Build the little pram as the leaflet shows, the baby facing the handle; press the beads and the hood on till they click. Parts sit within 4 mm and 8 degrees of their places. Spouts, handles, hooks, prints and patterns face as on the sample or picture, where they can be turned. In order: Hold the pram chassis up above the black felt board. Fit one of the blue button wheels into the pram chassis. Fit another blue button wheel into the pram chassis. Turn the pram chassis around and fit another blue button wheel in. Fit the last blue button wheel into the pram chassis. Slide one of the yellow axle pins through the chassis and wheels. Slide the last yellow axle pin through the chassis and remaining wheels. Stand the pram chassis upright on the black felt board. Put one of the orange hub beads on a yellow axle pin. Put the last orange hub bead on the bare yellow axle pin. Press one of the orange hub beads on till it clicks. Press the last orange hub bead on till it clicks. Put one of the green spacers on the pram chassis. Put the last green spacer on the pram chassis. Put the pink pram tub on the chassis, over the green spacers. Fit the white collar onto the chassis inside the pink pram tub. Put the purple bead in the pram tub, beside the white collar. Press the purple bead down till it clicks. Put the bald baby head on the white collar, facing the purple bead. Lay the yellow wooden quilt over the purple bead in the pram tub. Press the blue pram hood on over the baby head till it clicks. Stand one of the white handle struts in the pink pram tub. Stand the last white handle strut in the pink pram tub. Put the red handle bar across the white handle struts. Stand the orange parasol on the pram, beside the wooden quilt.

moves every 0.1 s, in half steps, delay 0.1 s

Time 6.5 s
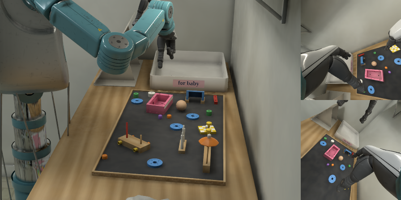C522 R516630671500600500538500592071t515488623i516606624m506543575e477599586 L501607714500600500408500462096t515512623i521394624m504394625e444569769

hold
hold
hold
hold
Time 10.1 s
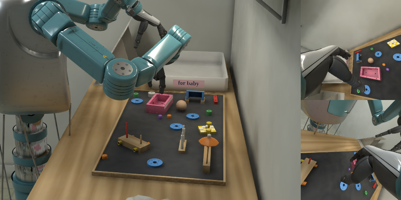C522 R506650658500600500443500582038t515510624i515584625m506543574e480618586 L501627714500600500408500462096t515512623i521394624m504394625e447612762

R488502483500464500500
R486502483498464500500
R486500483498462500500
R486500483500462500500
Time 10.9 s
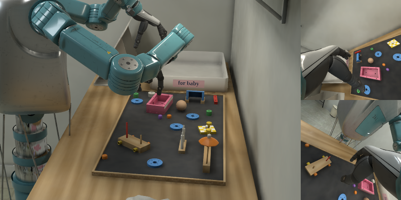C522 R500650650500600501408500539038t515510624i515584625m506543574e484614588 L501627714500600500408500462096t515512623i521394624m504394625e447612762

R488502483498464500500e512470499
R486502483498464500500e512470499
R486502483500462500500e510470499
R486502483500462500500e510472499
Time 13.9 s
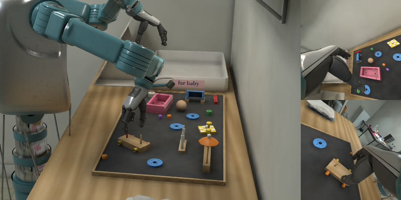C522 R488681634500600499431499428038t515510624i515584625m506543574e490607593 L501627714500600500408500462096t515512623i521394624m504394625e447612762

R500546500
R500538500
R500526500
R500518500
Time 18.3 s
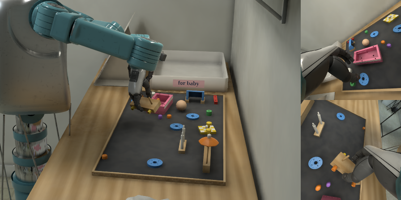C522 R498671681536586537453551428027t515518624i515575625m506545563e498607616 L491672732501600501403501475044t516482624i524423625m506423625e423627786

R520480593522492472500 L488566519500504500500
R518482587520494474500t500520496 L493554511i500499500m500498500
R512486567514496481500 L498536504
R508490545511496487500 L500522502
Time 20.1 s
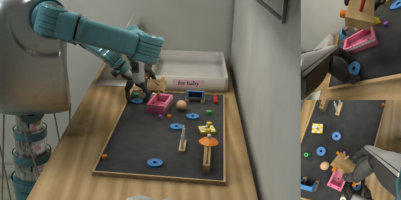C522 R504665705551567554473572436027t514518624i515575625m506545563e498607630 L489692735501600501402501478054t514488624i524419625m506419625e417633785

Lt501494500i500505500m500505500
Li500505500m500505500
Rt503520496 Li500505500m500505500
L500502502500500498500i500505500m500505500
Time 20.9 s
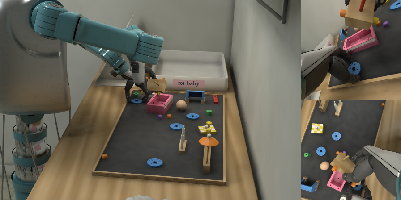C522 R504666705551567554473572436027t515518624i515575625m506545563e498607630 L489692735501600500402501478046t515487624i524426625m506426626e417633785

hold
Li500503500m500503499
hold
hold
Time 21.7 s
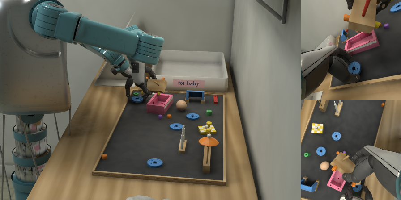C522 R504666705551567554473572436027t515518624i515575625m506545563e498607630 L489687736501600499403501477044t515485624i524426625m506426625e417632787

L511436529485484507500e506464526
L516446539479478510500
L519454536475476514500
L521456532475476516500
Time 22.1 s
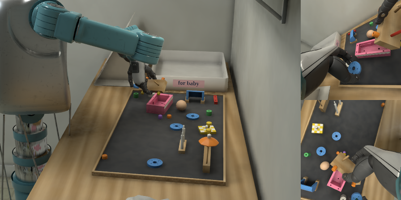C522 R504666705551567554473572436027t515518624i515575625m506545563e498607630 L491676742496599487406491466044t515485624i524426625m506426625e417626791

L524456524477476516500
L527458516480476518500
L531458507478476518500
L534458501478478518500
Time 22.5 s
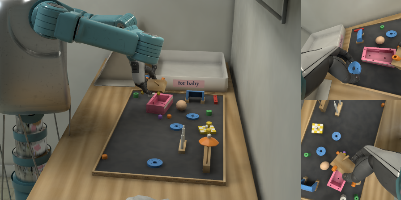C522 R504666705551567554473572436027t515518624i515575625m506545563e498607630 L497665745486593466418470452044t515485624i524426625m506426625e422621791

L537456493480478520500
R498500502 L541458484480478522500
R495500516 L544458476480478522500
R491500533 L545460470482480524500
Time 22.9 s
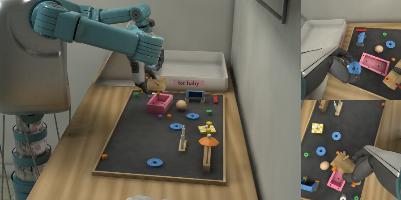C522 R503666705551567554473572436027t515518624i515575625m506545563e498607630 L504657743480585451431452446044t515485624i524426625m506426625e430618786

R485500554 L543468460482482524500
R480500568500498502500 L538480450484484522500
R481500562 L520502452491488513500
R486498543 L503520462496494504500t499492499i500505499m500504499
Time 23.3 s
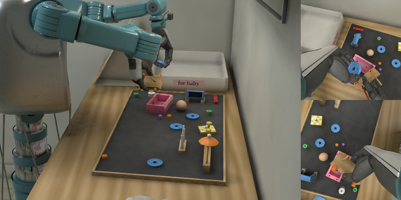C522 R500666717550568554473571435027t515518624i515575625m506545563e497608641 L513650733474574438447435445044t515485624i524426625m506426625e442611774

R492498523 L492524475
L495516484
R500500500502500500500 L497508492500500500500
hold
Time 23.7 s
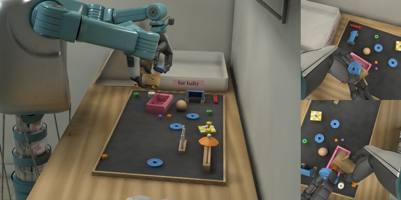C522 R499666722550567554473572436027t515518624i515575625m506545563e495608647 L512655727474573437449434445044t514485624i524427625m506426625e443614770

hold
hold
Lt502491500i499504500
hold
hold
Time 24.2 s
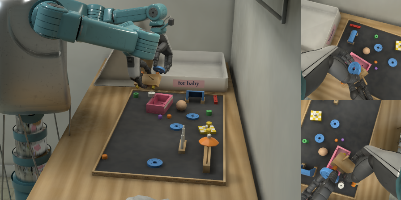C522 R499666722550567554473572436027t515518624i515575625m506545563e495608646 L512655727474573437449434445044t514485624i524426625m506426625e443614770

L500502500
L498504498
L497506494
L497508492
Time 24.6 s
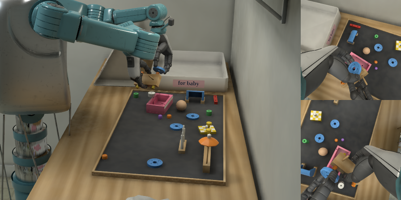C522 R499666722550567554473572436027t515518624i515575625m506545563e495608646 L511655727474573437449434445044t515485625i524426626m506426625e443614770

L497510490
L495510490
L495510490e500500502
L495510492
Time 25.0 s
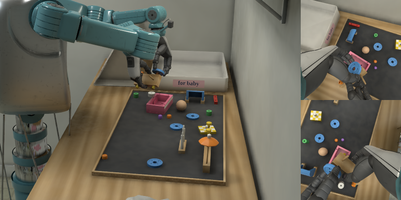C522 R499666722550567554473572436027t515518624i515575625m506545563e495608646 L511657725474573437449434445044t515485625i524426626m506426625e443615770

L497506494
L498504496t500494499i500503499m500503500
L500502498t500498500i500501500m500501500
Lt500501500i500499500m500499500
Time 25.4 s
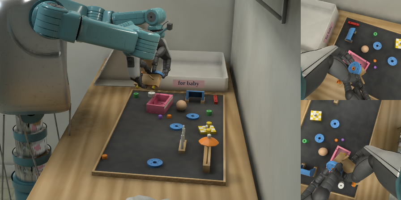C522 R499666722550567554473572436027t515518624i515575625m506545563e495608646 L510658724474573437449434445045t515485625i524426625m506425625e442616770

Lt500501500i500499500m500499500
Lt500502500i500498500m500498500
Rt500520496i502480495 Lt500502500i500497500m500497500
Lt500505500i500493500m500494500
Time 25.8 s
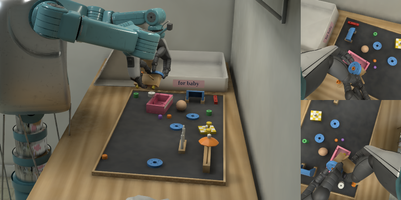C522 R499666722550567554473572436027t515518624i515575625m506545563e495608646 L510658724474573437449434445049t515488625i524424626m506423625e442616770

Lt500503500i500493500m500494500
Lt500501500
hold
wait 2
L503488510
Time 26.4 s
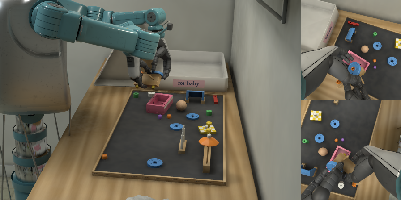C522 R499666722550567554473572436027t514518624i515575625m506545563e495608646 L510658724474573437449434445058t515490625i524417626m506417625e442616770

L508476521
L510470527t500499500
L510472525
L507482513
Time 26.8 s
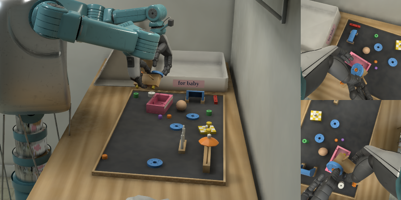C522 R499666722550567554473572436027t514518624i515575625m506545563e495608646 L512654728474573437449434445058t515490625i524417626m506417625e443612771

hold
hold
L500500500
hold
B500500494
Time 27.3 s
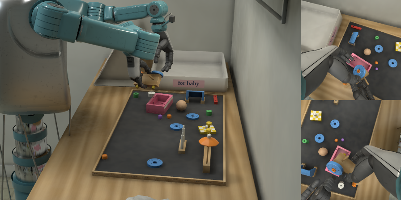C522 R499666722550567554473572436027t514518624i515575625m506545563e495608646 L512652729474573437449434445057t515489625i524417626m506417625e444612771

B500498484
B499496472
B499495461
B499494452
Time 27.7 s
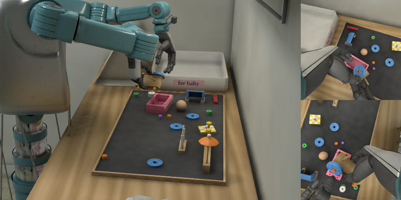C522 R501666716553567552470572437027t514518624i515575625m506545563e494608641 L515652723471573438446434448057t515489625i524417626m506417625e448612768

B499493444
B498492436
B498491430
B498491426
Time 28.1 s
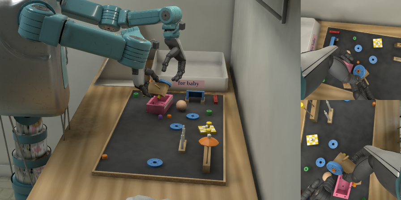C522 R507666689562567541458572445027t514518624i515575625m506545563e484608614 L522652694459573445437434459057t515489625i524417626m506417625e467612748

B498491425
B498491424
B498491425
B498491428
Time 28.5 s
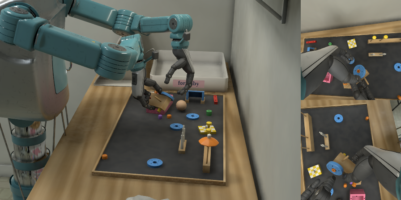C522 R507666661569567527448572454027t514518624i515575625m506545563e471608595 L523652662449573454430434473057t515489625i524417626m506417625e479612730

B499492434
B499492440
Rt503520496 B499493447
B499495456
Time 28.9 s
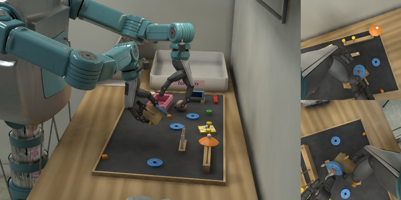C522 R501666630573567511439572468027t514518624i515575625m506545563e449608573 L517652628440573467426434490057t515489625i524417626m506417625e490612701

B499496467
B499497478
B500499489
hold
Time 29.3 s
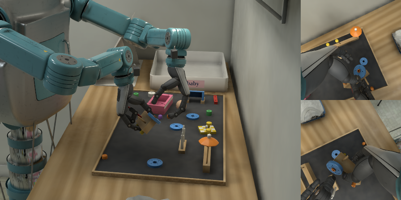C522 R496666619574567504436572473027t515518624i515575625m506545563e441608567 L511652615437573473425434497057t515489625i524417626m506417625e491612692

hold
hold
Rt500521496
hold
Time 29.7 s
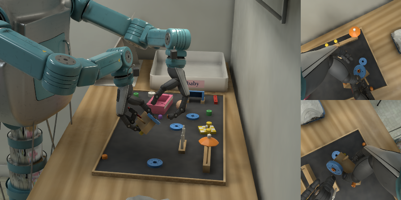C522 R496666619574567504436572473027t515518624i515575625m506545563e441608567 L512652615437573473425434497057t515489625i524417626m506417625e492612693

hold
hold
E508501
E530504
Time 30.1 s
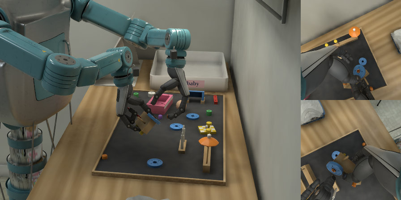C522 R496666619574567504436572473027t514518624i515575625m506545563e441608567 L512652615437573473425434497057t515489625i524417626m506417625e492612693

E561507
E593511
E620514
E638516
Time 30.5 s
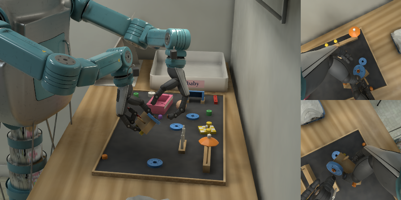C522 R496666619574567504436572473027t514518624i515575625m506545563e441608567 L512652615437573473425434497057t515489625i524417626m506417625e492612693

E645517
E641517
E626515
E601512
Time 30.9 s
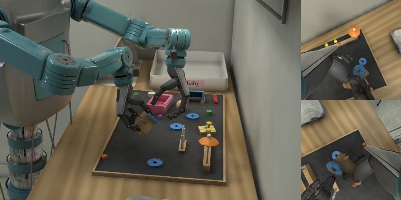C522 R496666619574567504436572473027t514518624i515575625m506545563e441608567 L512652615437573473425434497057t515489625i524417626m506417625e492612693

E568508
hold
hold
hold
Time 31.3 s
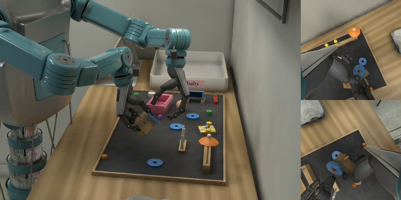C522 R496666619574567504436572473027t514518624i515575625m506545563e441608567 L512652615437573473425434497057t515489625i524417626m506417625e492612693

hold
hold
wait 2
L507506517501500496500i500501500
L512512536505500491500
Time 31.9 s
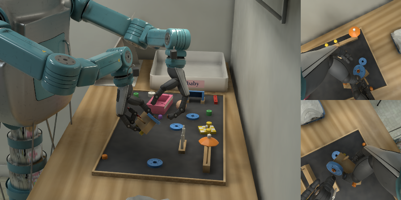C522 R496666619574567504436572473027t514518624i515575625m506545563e441608567 L512652615437573473425434497057t515489625i524417626m506417625e492612693

L522520561507498486500
L531526579509498480500
L535530591512498479500
L534530593512498479500
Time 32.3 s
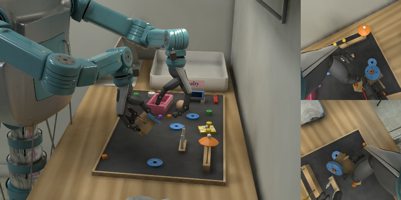C522 R496666619574567504436572473027t514518624i515575625m506545563e441608567 L518657629447582477417444492057t515489625i524418626m506417625e493615707

L534532593513498477500
L534530593511498476500e497502578
L534530593510498478500
Rt503521496 L534532593512496479500
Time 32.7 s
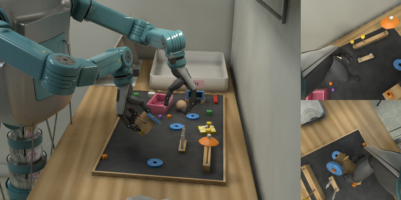C522 R496666619574567504436572473027t514518624i515575625m506545563e441608567 L526664650462591483409460487057t515489625i524418626m506417625e492616725

L532534593513496477500
L532532593511498476500
L534532593511498476500
L534532593511498476500e478494562
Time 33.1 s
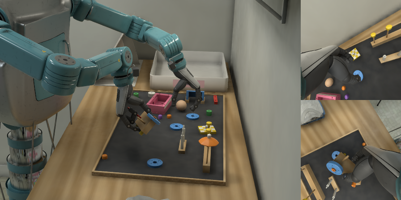C522 R496666619574567504436572473027t515518624i515575625m506545563e441608567 L533671668477597490405475482057t515489625i524418626m506417625e489617736

L534532593511498476500e477492558
L533532591510496478500e475496552
L527542578509496482500e478504539
L521546559507498486500
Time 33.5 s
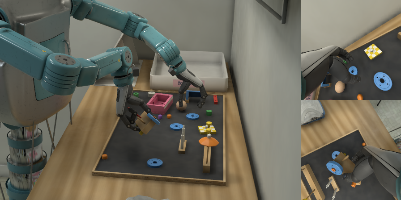C522 R496666619574567504436572473027t515518624i515575625m506545563e441608567 L542679690496600498402495479057t515489625i524418626m506417625e483617750

L510540531503500491500
L503528510
L500514500
Rt501521496 L500506500
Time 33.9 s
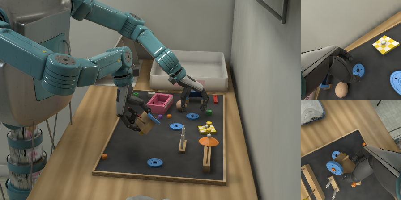C522 R496666619574567504436572473027t515518624i515575625m506545563e441608567 L544686696501600500402501478057t515489625i524418626m506417625e481619751

hold
hold
hold
L501512498
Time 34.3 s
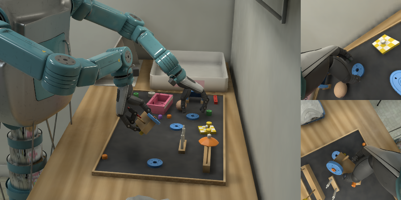C522 R496666619574567504436572473027t515518624i515575625m506545563e441608567 L544687697501600500402501478057t515489625i524418626m506417625e481619751

L499524497
L498528499
L500524500
L500514500
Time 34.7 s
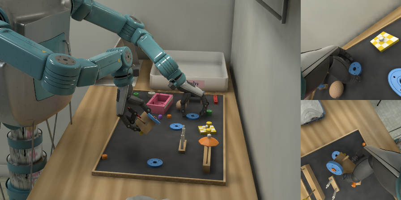C522 R496666619574567504436572473027t515518624i515575625m506545563e441608567 L544692696501600500402501478057t515489625i524418626m506417625e481621750

hold
Lt501499500
Lt501496500i500505500m500505500
hold
Lt501496500i500505500m500505500
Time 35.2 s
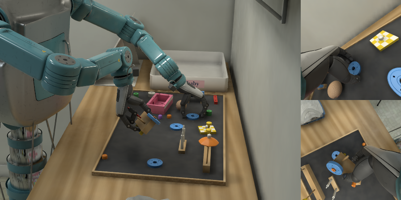C522 R496666619574567504436572473027t515518624i515575625m506545563e441608567 L544692696501600500402501478054t514489625i524420626m506420625e481621750

Lt501496500i500506500m500505500
Lt501496500i500506500m500505500
Lt501495500i500506500m500505500
Li500506500m500505500
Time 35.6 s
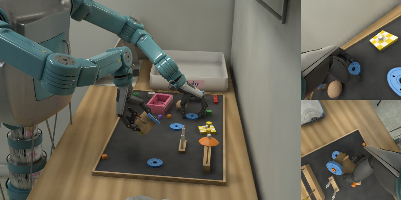C522 R496666619574567504436572473027t515518624i515575625m506545563e441608567 L544692696501600500402501479046t514488625i524428626m506427626e481621750

Lt501499500i500502500m500501500
Lt501494499i499503499m500501499
Rt500520496 Lt501490499i499504499m500503499
hold
Lt501489499i500505499m500504499
hold
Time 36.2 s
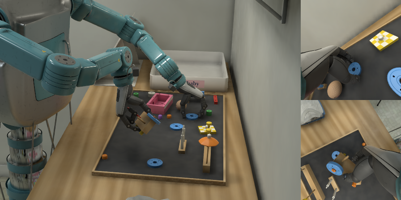C522 R496666619574567504436572473027t513518624i515575625m506545563e441608567 L544692696501600500402501478045t514488624i524429626m506428625e481621750

hold
L499492502i499505499
L500476500502498501500
L497452490499500502500
L490438480497500508500
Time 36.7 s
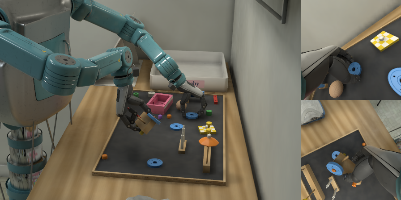C522 R496666619574567504436572473027t513518624i515575625m506545563e441608567 L543689696500600501402500478044t514488624i524429626m506428625e481620751

L480440456495502515500e519476490
L469450433490502522500
L463454421489504526500
L461458420488504528500
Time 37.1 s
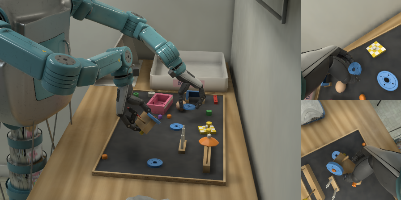C522 R496666619574567504436572473027t513518624i515575625m506545563e441608567 L538677685488599495403488480044t514488624i524429626m506428625e485616746

L461458420488502528500
L463458421488502528500
L461460420488504528500
L462458418488504528500e520492444
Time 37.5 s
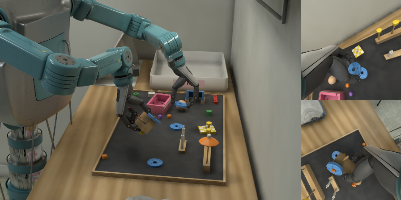C522 R496666619574567504436572473027t513518624i515575625m506545563e441608567 L530669669471595488406469483044t514488624i524429626m506428625e489616738

L462458418489502526500e519490443
L463460421487502525500e515492442
Rt503520496 L461462420486502527500
L460462422486502527500
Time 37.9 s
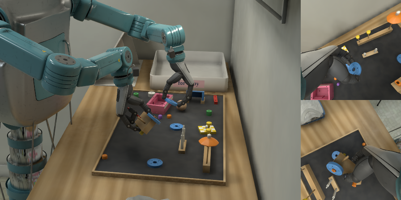C522 R496666619574567504436572473027t513518624i515575625m506545563e441608567 L519658649450584479415448490044t514488624i524429626m506428625e493615722

L458474427488502521500
L459492438491502518500
L460510458494502511500
L466522475496500505500
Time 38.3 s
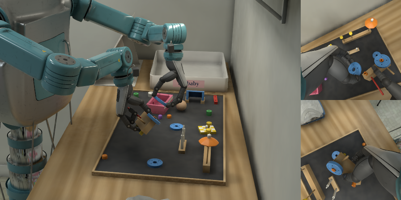C522 R496666619574567504436572473027t515518624i515575625m506545563e441608567 L510654634438574474425435496044t514488624i524429626m506428625e493616713

L477522487
L487516495
L494510498
hold
